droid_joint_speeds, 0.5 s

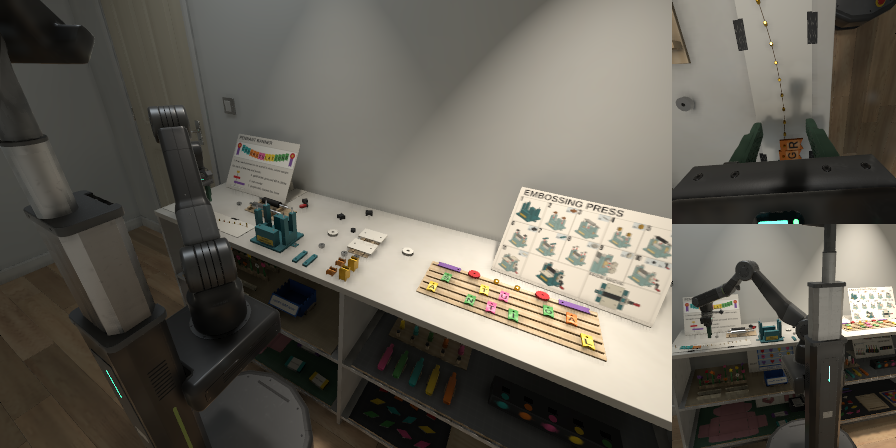R joints -60 54 55 1 70 150, 433 531 80, -1 1 -100, -100 0 1, 57. Torso joints 401. Base. Camera -312 -596 654, 75 45 -49, 52 -86 1

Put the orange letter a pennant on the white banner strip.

[0.23, -0.42, 0.53, -0.02, -0.10, -0.21, 0.48, 0.000, 0.000, 0.000, 0.000]
